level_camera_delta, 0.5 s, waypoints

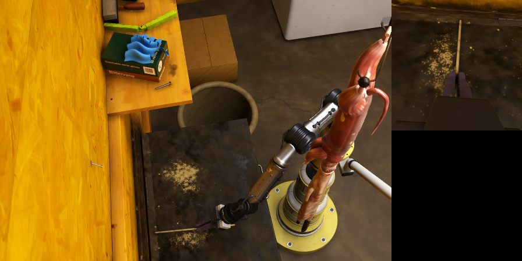R -75 1500 500, -70 71 -6, -8 0 100, 5. Camera 1516, -5 85 52, 100 6 0

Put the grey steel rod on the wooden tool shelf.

R528313558500498500495
